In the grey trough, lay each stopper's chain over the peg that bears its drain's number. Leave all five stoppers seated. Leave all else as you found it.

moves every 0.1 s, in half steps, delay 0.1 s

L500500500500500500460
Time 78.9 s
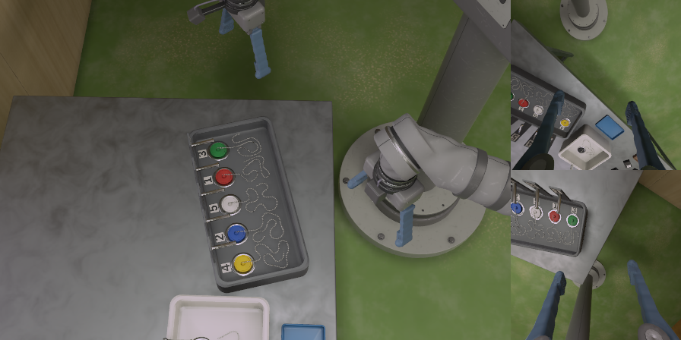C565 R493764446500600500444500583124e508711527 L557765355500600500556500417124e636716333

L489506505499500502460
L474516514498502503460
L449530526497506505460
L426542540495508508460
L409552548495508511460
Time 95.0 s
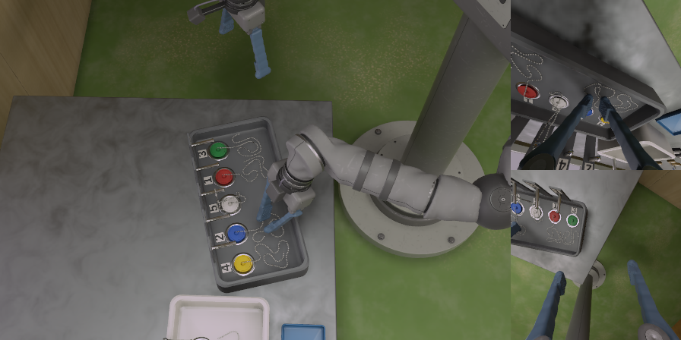C565 R493764446500600500444500583124e508711527 L504811366467592480552500415014e605750353

L500520500
hold
L500510500
hold
L501512498
L501518498
L501522498
L501528498
L500532500501500498495
L501534498
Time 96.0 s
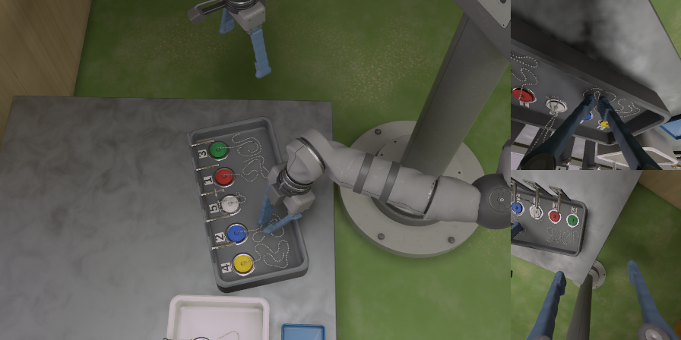C565 R494764446500600500444500583124e508711527 L504813366466592480552500415008e605751354

L501536498
hold
L501538498
L500538500
hold
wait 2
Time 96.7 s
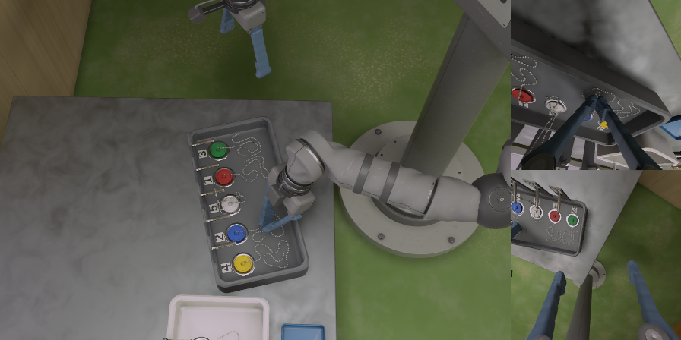C565 R494764446500600500444500583124e508711527 L504813365467592480552500414000e605752354

hold
L500528500
L500514500
L500492500
L500468500
L499444502
L500434500
L500446500
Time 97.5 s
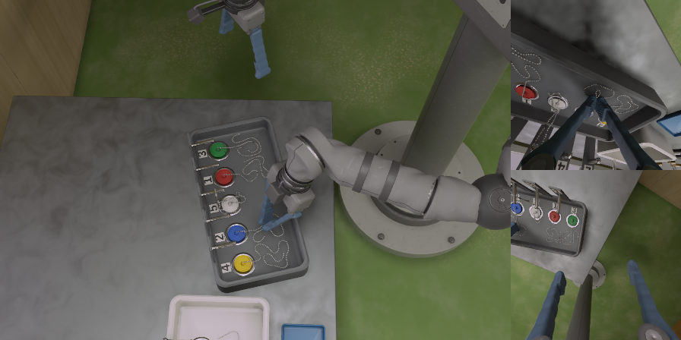C565 R493764446500600500444500583124e508711527 L504807366467592480552500415000e605748352

L500460500
L500478500
L500488500
L500496500
hold
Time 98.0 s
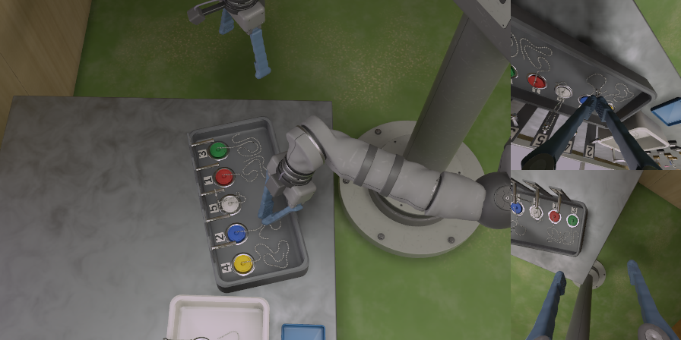C565 R493764446500600500444500583124e508711527 L504801365467592480552500415000e605745352

hold
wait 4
L498486499499500502500
L497468498498500503500
L494440494497500505500
L493420493498500506500
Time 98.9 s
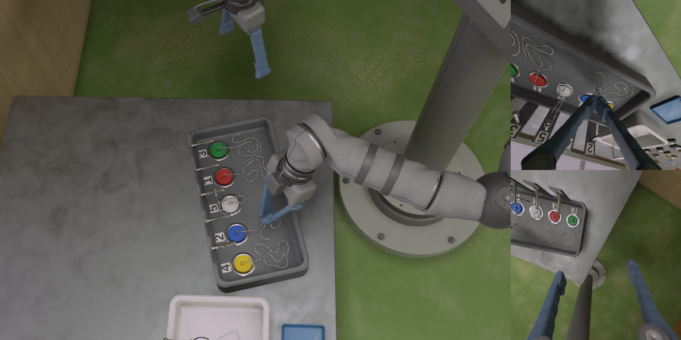C565 R493764446500600500444500583124e508711527 L504797365466592479552500415000e604743351

L488402490498500506500
L484394485497500508500
L475394476496500507500
L466400468496500507500
L453410459497500508500
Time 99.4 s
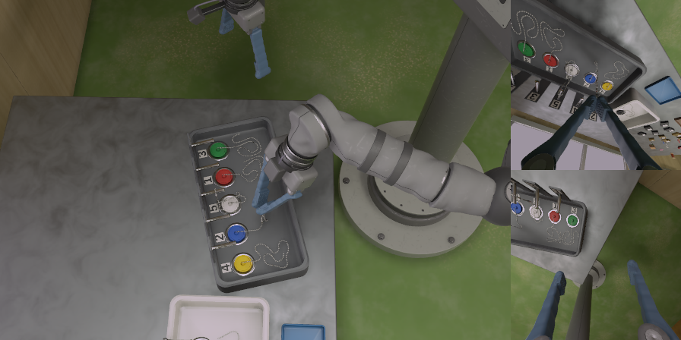C565 R493764446500600500444500583124e508711527 L500776362461589477552501414000e602733350

L440424456496500509500
L427446459
L418468465
L415486468
L423496461
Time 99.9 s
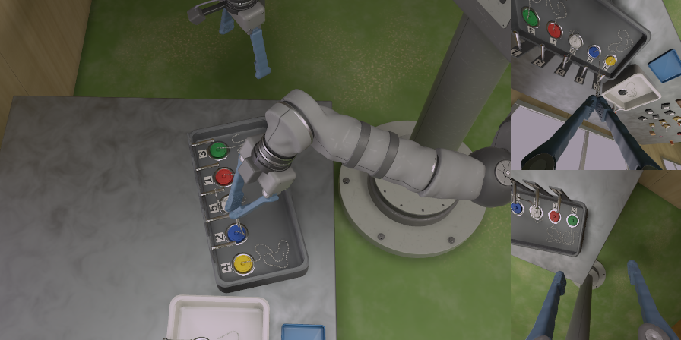C565 R493764446500600500444500583124e508711527 L487763354458587476552502414000e595727356

L451500446
L484504434
L508520436
L519542450
L522566474
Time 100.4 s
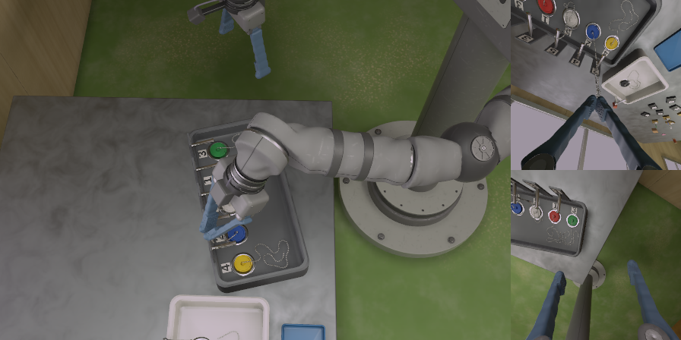C565 R493764446500600500444500583124e508711527 L479764342457587476552502414000e589726363

L520580494e531544470
L519588503
L517586507
L513572506
L508552503500500500514
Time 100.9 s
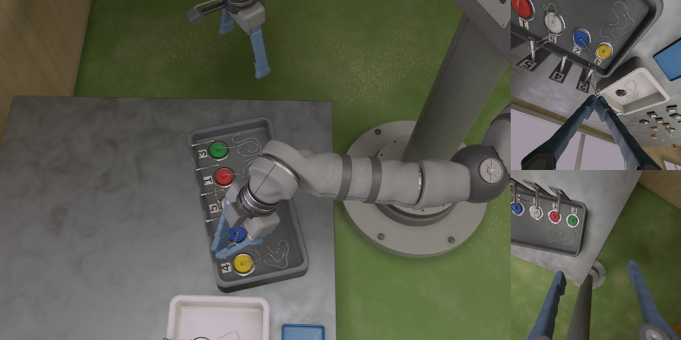C565 R493764446500600500444500583124e508711527 L483781340457587475552501414000e594735358

L503530502
hold
hold
hold
hold
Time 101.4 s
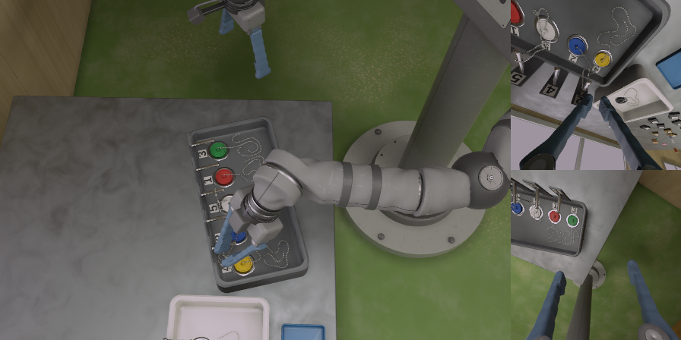C565 R493764446500600500444500583124e508711527 L484787341457587475552501414014e595737358

hold
hold
hold
hold
hold
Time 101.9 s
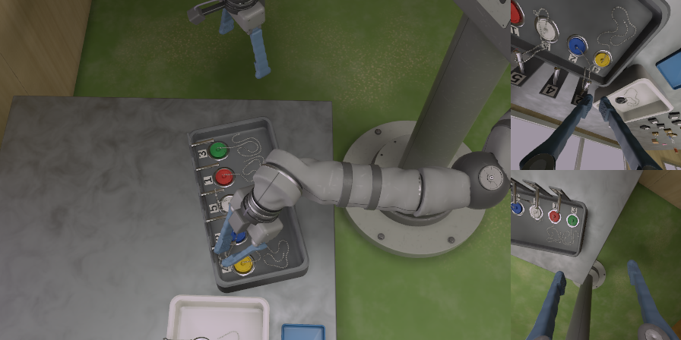C565 R493764446500600500444500583124e508711527 L484787341457587475552501414014e595737358

hold
hold
hold
hold
hold
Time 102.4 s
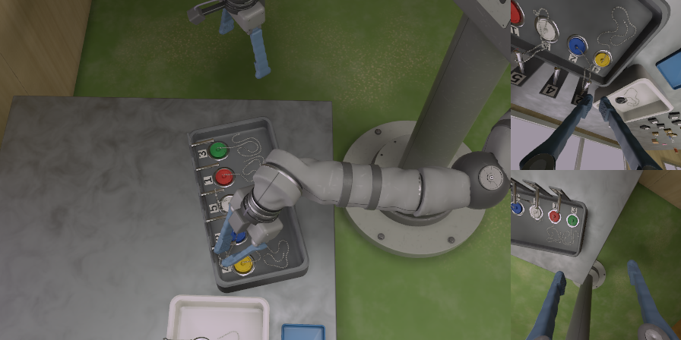C565 R493764446500600500444500583124e508711527 L484787341457587475552501414014e595737358

hold
hold
hold
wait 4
L508500503497512493500
L514500504494524487500
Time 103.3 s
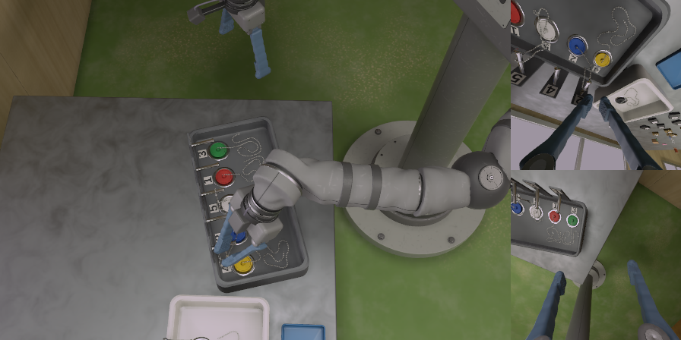C565 R493764446500600500444500583124e508711527 L484787341457587476550501414014e595737358

L521498504493534481500
L523498505493536478500
L523498505491538477500
L524498507491538477500
L523498505491538477500
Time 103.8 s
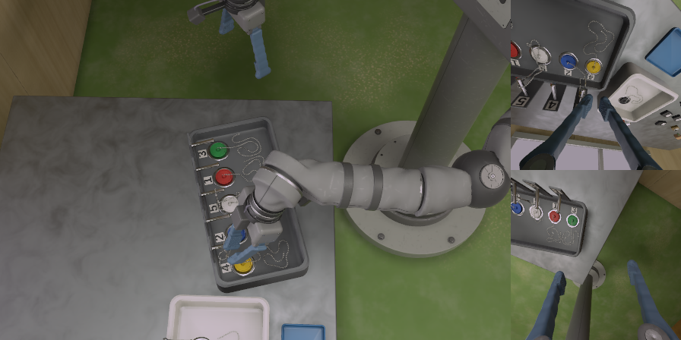C565 R493764446500600500444500583124e508711527 L489786342465592481525489404014e594735358

L523500505492538476500
L523502505492538476500
L523504505491538477500
L522504503491538477500
L519504503491538477509
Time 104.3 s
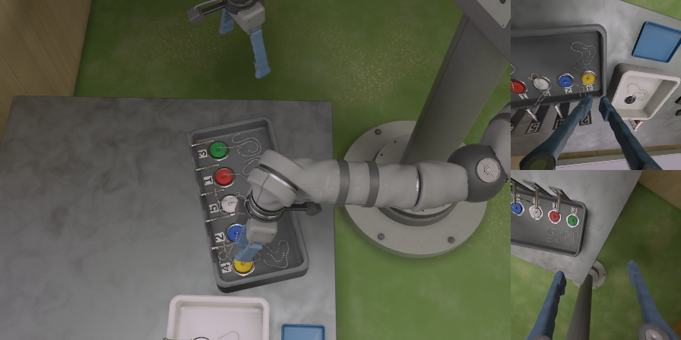C565 R493764446500600500444500583124e508711527 L493787343475595483496482402014e592734359

L518504505491538477500
L518506505491538477500
L518508502491538477500
L518508502491538477500
L518510502491538477500
